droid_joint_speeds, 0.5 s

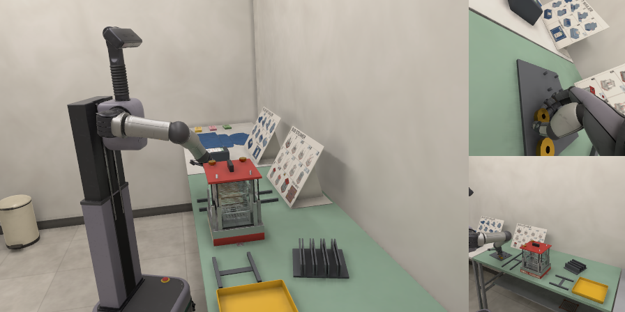R joints 84 -3 54 88 -141 -33 73, 395 205 802, 0 0 -100, 56 83 0, 21, tips 12 22 105, 18 55 105, 3 56 105, -11 51 103. Torso joints 823. Base. Camera 929 -1540 1503, -23 93 -29, 97 23 -6

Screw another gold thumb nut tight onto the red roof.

[0.31, 0.09, 0.07, 0.26, 0.26, -0.04, -0.07, 0.94, 0.003, 0.017, -0.009, -0.001, -0.014, -0.005, 0.001, -0.010, -0.004, 0.000, -0.003, 0.000, 0.000, 0.000, 0.000, 0.000]
